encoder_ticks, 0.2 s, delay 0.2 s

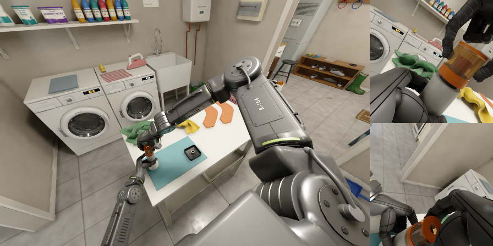R joints 106 37 -133 107 63 -21 43, 517 -92 160, 2 1 -100, 68 73 2, 30, tips 11 13 104, 20 56 105, 5 55 105, -9 36 47, -18 35 42. L joints 8 1 -34 82 39 -11 46, 518 -105 78, 22 -94 -25, -98 -22 -2, 25, tips 13 -19 104, 20 -55 105, 6 -58 105, -9 -36 47, -18 -35 43. Torso joints 808. Base. Head -33 43. Camera 122 -46 663, 61 -39 -69, -54 -84 0
3254,2464,539,3265,2762,1806,2535,30,11,13,104,20,56,105,5,55,105,-9,36,47,-18,35,42,2144,2060,1664,2979,2490,1922,2574,25,13,-19,104,20,-55,105,6,-58,105,-9,-36,47,-18,-35,43,808,0,0,2048,1676,2540

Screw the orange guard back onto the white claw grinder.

3114,2469,725,3337,2505,1367,3053,15,14,26,102,19,49,103,6,46,102,-9,36,47,-18,35,42,2146,2061,1663,2977,2493,1924,2575,10,12,-30,102,20,-51,104,6,-54,104,-9,-36,46,-18,-35,43,807,0,0,2048,1677,2540
